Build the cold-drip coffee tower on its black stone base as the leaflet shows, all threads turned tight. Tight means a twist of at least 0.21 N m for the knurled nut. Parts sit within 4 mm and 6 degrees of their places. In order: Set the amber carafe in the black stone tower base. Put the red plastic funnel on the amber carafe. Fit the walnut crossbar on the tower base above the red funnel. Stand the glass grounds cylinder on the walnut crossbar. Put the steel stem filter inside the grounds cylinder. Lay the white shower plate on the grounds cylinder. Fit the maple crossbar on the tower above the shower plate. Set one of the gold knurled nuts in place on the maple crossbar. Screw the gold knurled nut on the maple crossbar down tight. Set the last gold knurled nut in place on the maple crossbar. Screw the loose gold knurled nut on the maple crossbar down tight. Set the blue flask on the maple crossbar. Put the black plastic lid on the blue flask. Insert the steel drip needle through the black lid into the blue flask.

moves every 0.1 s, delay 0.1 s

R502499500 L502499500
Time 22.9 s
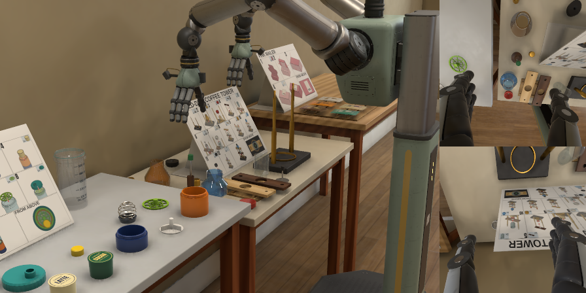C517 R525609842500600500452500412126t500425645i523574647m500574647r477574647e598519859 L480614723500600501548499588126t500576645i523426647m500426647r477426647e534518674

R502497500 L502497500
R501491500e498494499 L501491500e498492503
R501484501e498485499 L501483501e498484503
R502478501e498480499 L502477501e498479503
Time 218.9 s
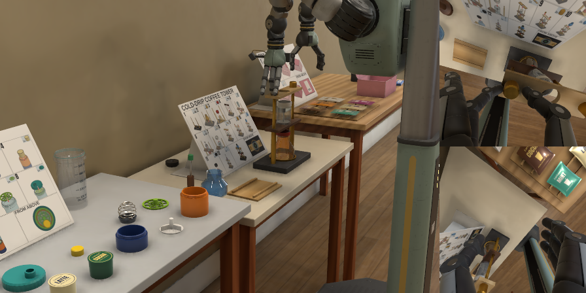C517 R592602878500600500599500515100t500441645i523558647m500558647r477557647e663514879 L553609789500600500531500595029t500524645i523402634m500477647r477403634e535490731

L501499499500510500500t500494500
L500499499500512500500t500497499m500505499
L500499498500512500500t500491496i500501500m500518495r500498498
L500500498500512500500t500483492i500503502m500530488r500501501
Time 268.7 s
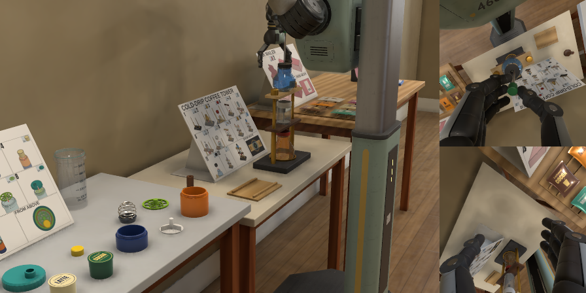C517 R561602897500600500599500515100t500441645i523558647m500558647r477557647e631513898 L563556807504600491414499449013t500516645i523490646m500485647r477489646e522470746

L501500498496500502500
L501502498
L501504499
L500505498
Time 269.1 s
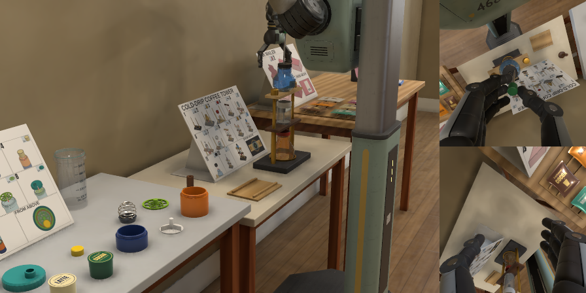C517 R561602897500600500599500515100t500441645i523558647m500558647r477557647e631513898 L563557807502599487414496450013t500516645i523490646m500485647r477489646e524470749

L500499498t500495498
Lt500496499m500506498
hold
hold
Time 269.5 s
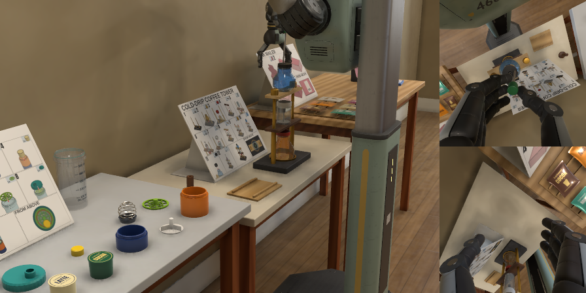C517 R560602897500600500599500515100t500441645i523558647m500558647r477557647e631513898 L563557806502599487414496450012t500516645i523490646m500486647r477489646e524470749

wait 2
L500499498
L501498498500500501500
L501496499501500502500
L502497499501500502500
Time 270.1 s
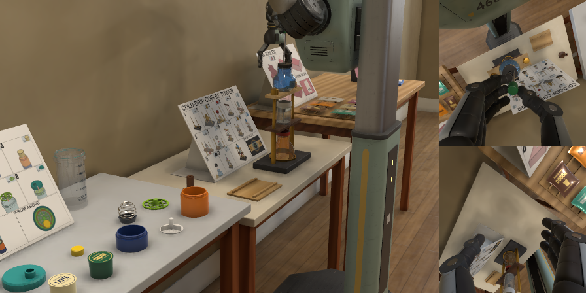C517 R560602897500600500599500515100t500441645i523558647m500558647r477557647e631513898 L563556807501599488414495450012t500516645i523490646m500486647r477489646e525469748

L502500499501500502500
L501502498501500502500
L500504498
L500505498
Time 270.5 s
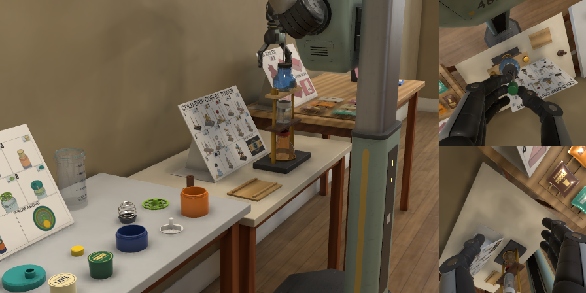C517 R561602897500600500599500515100t500441645i523558647m500558647r477557647e631513898 L564556807498599489414493450012t500516645i523490646m500486647r477489646e526469749

L501505498
L501499498
Lt500497499i500501500m500501500
hold
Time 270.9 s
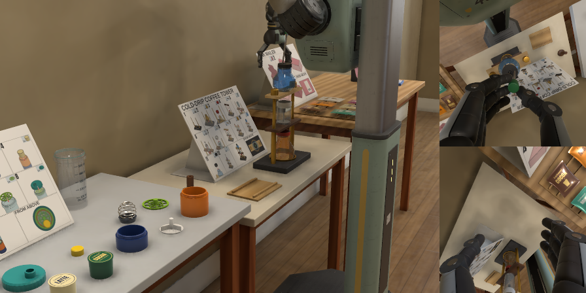C517 R560602897500600500599500515100t500441645i523558647m500558647r477557647e631513898 L564557807499599489414493450006t500514645i523490646m500490646r477489646e526470749

Li500502500
Lr500501500
hold
Li500501500m500501500
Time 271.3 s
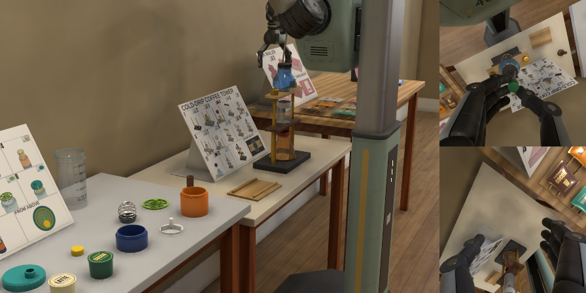C517 R561602897500600500599500515100t500441645i523558647m500558647r477557647e631513898 L564557807499599489414493450006t500513645i523490646m500489646r477490646e526470749

L501498498
L501496498
L500495498501500499500t500499500r500499501
L500496498502500498500m500500501
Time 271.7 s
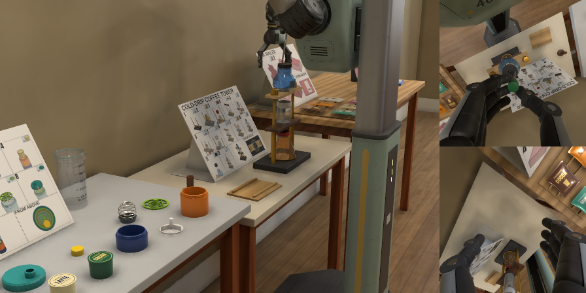C517 R561602897500600500599500515100t500441645i523558647m500558647r477557647e631513898 L564556807499599489414493450006t500513645i523490647m500489647r477490646e526469748

L500498497504500498500i500501500
L500499497504500498500
L501499497504500497500m500501499
L501499497505500497500t500500499
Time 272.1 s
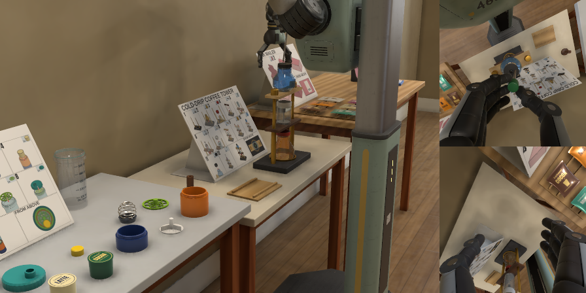C517 R560602897500600500599500515100t500441645i523558647m500558647r477557647e631513898 L564556806502600494414499449007t500513645i523489647m500489648r477489647e521471745

L501500497504500498500
L501501497503500498500
L501503498
L500504498t500499500
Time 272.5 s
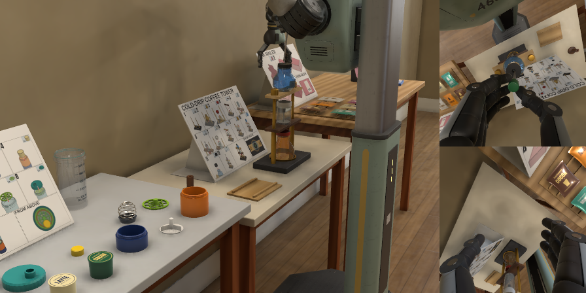C517 R561602897500600500599500515100t500441645i523558647m500558647r477557647e631513898 L564556806506600500414505449007t500514645i523490647m500489647r477489647e517473743

L500504498
L500504498
L501503498
hold
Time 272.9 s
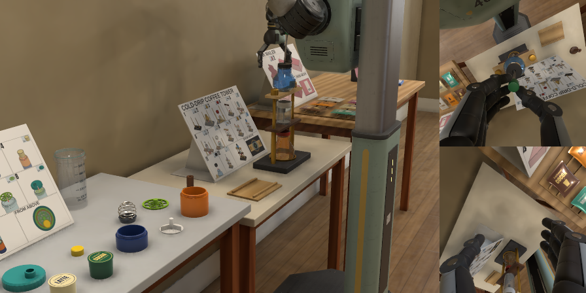C517 R561602897500600500599500515100t500441645i523558647m500558647r477557647e631513898 L564558806506600499414505449007t500514645i523490647m500490647r477489647e516473744

hold
L500510498
L500520498
L500524499
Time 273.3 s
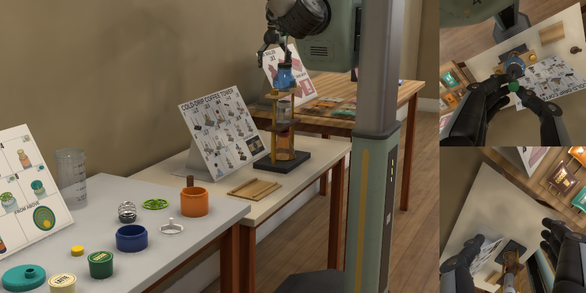C517 R561602897500600500599500515100t500441645i523558647m500558647r477557647e631513898 L564562806506600499414505449007t500514645i523490647m500489647r477489647e514476746

L500525499
L500526498
L501526498501501501500i500498500m500499500r500499500e496509510
L500523498e498508509
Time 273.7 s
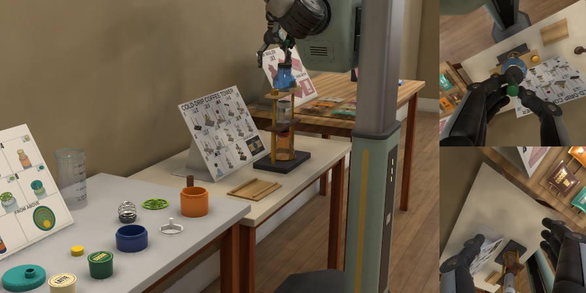C517 R560602897500600500599500515100t500441645i523558647m500558647r477557647e631513898 L564573806506600499414505449006t500513645i523490647m500490647r477489647e512480751

L501519498e497509509
L500511498e498506505
hold
hold
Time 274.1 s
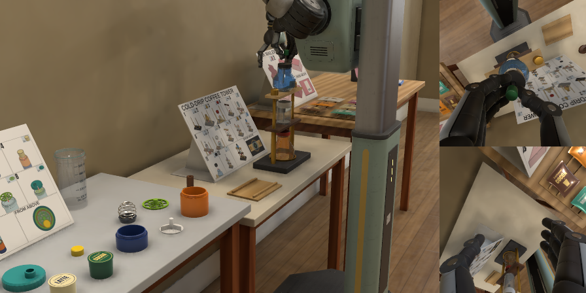C517 R561602897500600500599500515100t500441645i523558647m500558647r477557647e631514898 L564580806505600500414504450007t500513645i523488647m500489647r477488647e512483753

L501499498
hold
L501502498
L501504499
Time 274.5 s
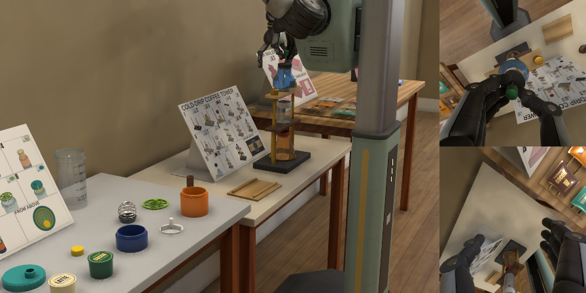C517 R561602897500600500599500515100t500441645i523558647m500558647r477557647e631514898 L564580806505600500414504450007t500513645i523488647m500489647r477488647e511483753

L501504499
L500504498
L500504498
L501504498500499499500
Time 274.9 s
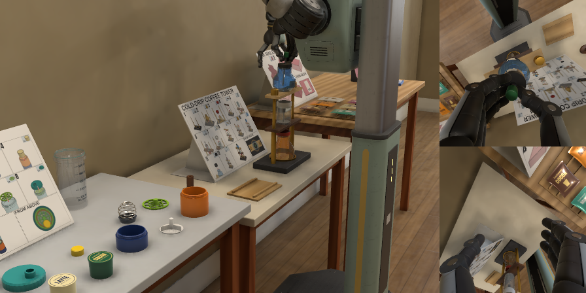C517 R561602897500600500599500515100t500441645i523558647m500558647r477557647e631514898 L564582806505600500414504450007t500513645i523488647m500489647r477488647e511484754

L501504498
L500504498
L501499498
L501499499
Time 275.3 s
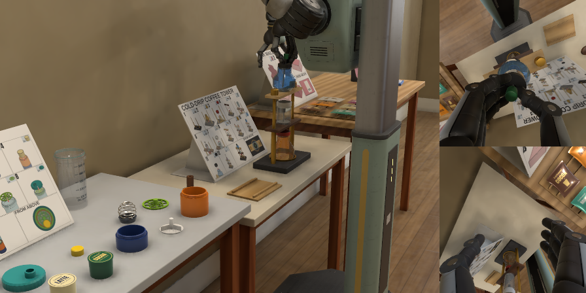C517 R561602897500600500599500515100t500441645i523558647m500558647r477557647e631514898 L564584806506600500414505449006t500513644i523488647m500489647r477488647e511485755

hold
hold
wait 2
L501500498
L501501498t500502500i500498500m500498500r500498500
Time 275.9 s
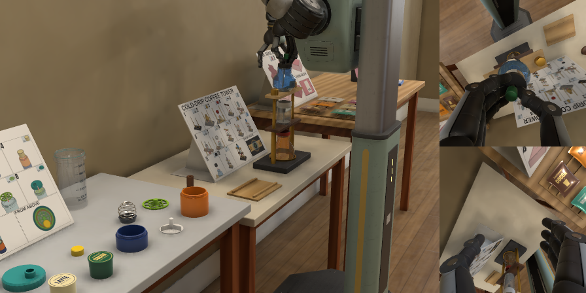C517 R561602897500600500599500515100t500441645i523558647m500558647r477557647e631514898 L564583806506600500414505449007t500513644i523488647m500489647r477488647e511485755

Lt500506500i500494500m500494500r500494500
Lt500510501i500491500m500490500r500491500
L500501498t500510501i500492500r500491500
Lt500511501r500492500
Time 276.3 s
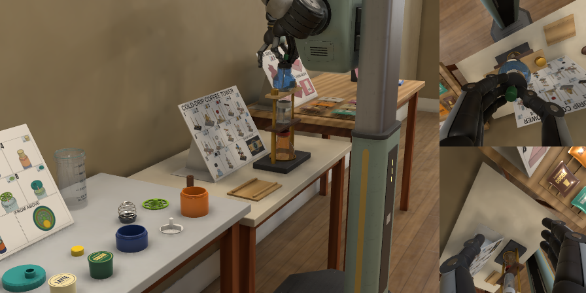C517 R561602897500600500599500515100t500441645i523558647m500558647r477557647e631514898 L564584806506600500414505449019t500517644i523481647m500481647r477481647e511485755

Lt500510501i500497500m500497500r500497500
Lt500509501
Lt500508501m500498500
hold
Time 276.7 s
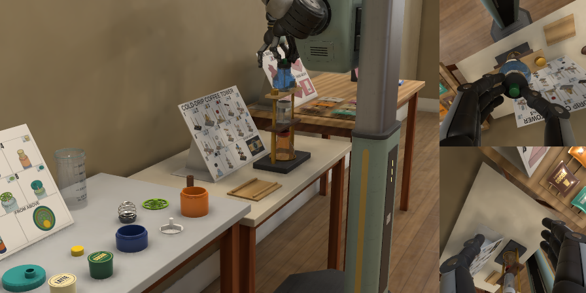C517 R561602897500600500599500515100t500441645i523558647m500558647r477557647e631514898 L564584806506600500414505449027t500524644i523478647m500479646r477478647e511485755

L500497498t500509501i500497500m500494500r500497500
L500486498t500512501i500493500m500490501r500494500
L499472496i500490500m500489500r500490500
L496458489501500501500t500507500i500489500m500490500r500489500
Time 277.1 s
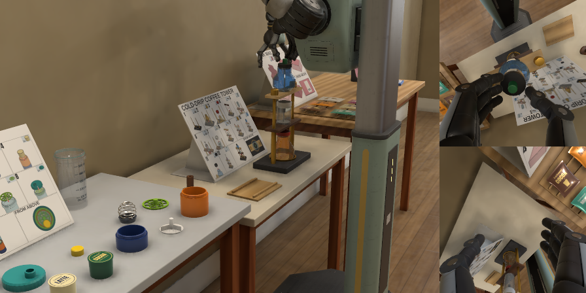C517 R560602897500600500599500515100t500441645i523558647m500558647r477557647e631514898 L563577806506600500414505449045t500534645i523473647m500471647r477473647e511482752

L491453479500500502500t500507500i500488500m500490500r500488500
L485456468500500502500t500509500i500488500m500489500r500488500e499479456
L481464461500500503500t500511500i500488500m500488500r500488500e497483451
L481475462t500512500i500488500m500488500r500488500e496490456
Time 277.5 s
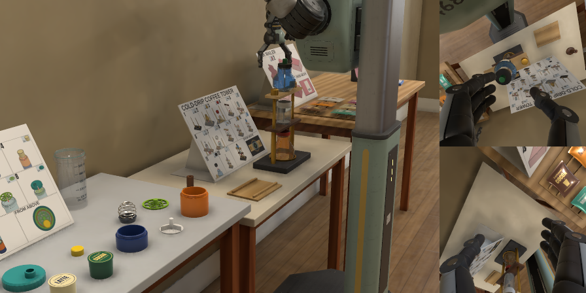C517 R561602897500600500599500515100t500441645i523558647m500558647r477557647e631514898 L557559794502600501414502449066t500542645i523459647m500459647r477459647e510474732

L485486469499500502500t500512500i500488500m500488500r500488500
L490499480t500513500i500488500m500488500r500488500
L495507489499500501500t500511500i500490500m500490500r500490500
L499506495
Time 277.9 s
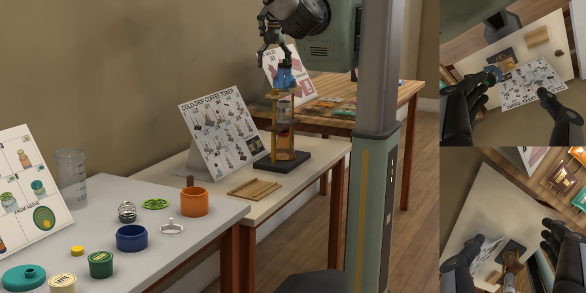C517 R560602897500600500599500515100t500441645i523558647m500558647r477557647e631514898 L552557784500600501414500449093t500556645i523445647m500445647r477445647e507473722

hold
hold
hold
hold
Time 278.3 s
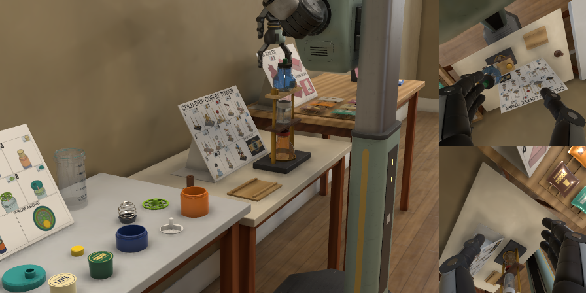C517 R561602897500600500599500515100t500441645i523558647m500558647r477557647e631514898 L552558784500600500414500449099t500559645i523442647m500442647r477442647e507474722

hold
hold
hold
hold
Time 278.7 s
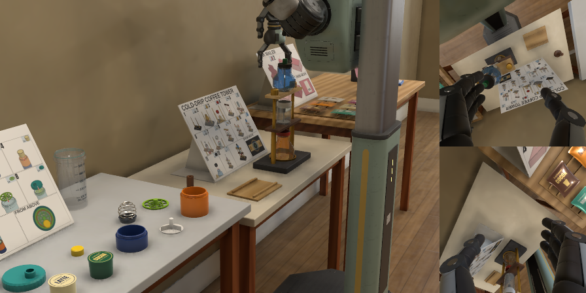C517 R560602897500600500599500515100t500441645i523558647m500558647r477557647e631514898 L552558784500600500414500449100t500560645i523442647m500442647r477442647e507474722

hold
hold
hold
hold
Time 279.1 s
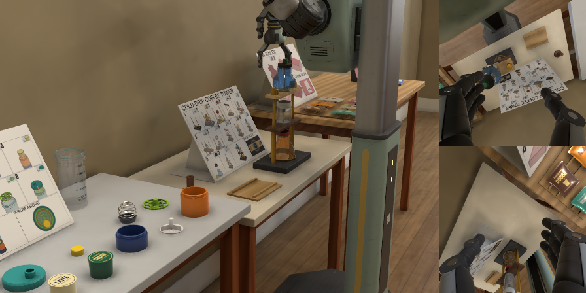C517 R561602897500600500599500515100t500441645i523558647m500558647r477557647e631514898 L552558784500600500414500449100t500560645i523442647m500442647r477442647e507474722

done
